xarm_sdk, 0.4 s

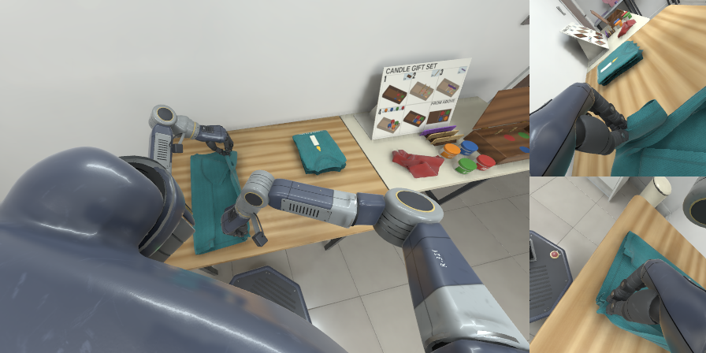R 216 188 841, 15 -18 -97, -65 72 -24, 0, tips 17 42 126, 23 53 127, 8 51 127, -13 47 122, -28 49 109. L 426 399 900, 17 -19 -97, -65 72 -25, 0, tips 15 -38 125, 22 -50 126, 6 -50 125, -13 -47 122, -28 -49 110. Base. Head 30 56. Camera 94 38 1433, 48 28 -83, 50 -87 0
right.set_servo_cartesian([216.2, 188.4, 840.7, -166.2, -0.4, -138.4])
right.set_gripper_position(0)
right.move_thumb(17.2, 41.8, 125.8)
right.move_index(22.9, 53.4, 126.6)
right.move_middle(8.1, 51.1, 126.7)
right.move_ring(-12.9, 47.1, 121.8)
right.move_little(-27.8, 48.8, 108.8)
left.set_servo_cartesian([426.3, 398.5, 899.8, -165.6, -0.1, -137.7])
left.set_gripper_position(0)
left.move_thumb(14.8, -37.9, 124.8)
left.move_index(21.9, -50.4, 125.7)
left.move_middle(6.2, -49.7, 124.9)
left.move_ring(-12.9, -47.5, 121.7)
left.move_little(-27.9, -49.0, 109.6)
base.move(0.0, 0.0, 0.0)
head.move(29.9, 56.1)

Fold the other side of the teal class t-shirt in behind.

right.set_servo_cartesian([208.4, 195.9, 839.1, -162.3, -0.4, -138.4])
right.move_thumb(20.4, 86.1, 101.9)
right.move_index(18.1, 27.3, 114.1)
right.move_middle(4.6, 37.6, 119.3)
right.move_ring(-12.9, 47.0, 121.7)
right.move_little(-27.7, 48.8, 108.8)
left.set_servo_cartesian([397.7, 430.1, 887.0, -162.0, -0.3, -137.7])
left.move_thumb(20.5, -78.4, 102.2)
left.move_index(18.4, -27.0, 114.2)
left.move_middle(5.1, -39.2, 119.1)
left.move_ring(-12.9, -47.4, 121.7)
left.move_little(-27.7, -49.9, 109.6)
base.move(-0.1, 0.0, 0.0)
head.move(29.8, 56.0)
